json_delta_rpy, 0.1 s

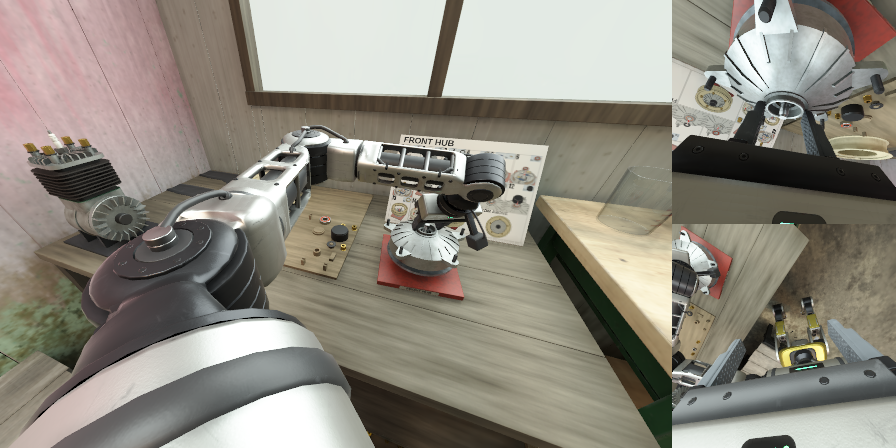R 341 25 488, 0 0 -100, 0 -100 0, 110. L 505 352 136, 27 50 -82, -89 46 -1, 48. Base. Head 60 35. Camera 85 76 449, 42 71 -57, 86 -51 0

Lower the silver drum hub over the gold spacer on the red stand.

{"left": {"position": {"x": 0.4, "y": 0.8, "z": -5.9}, "grip": 0.35}}
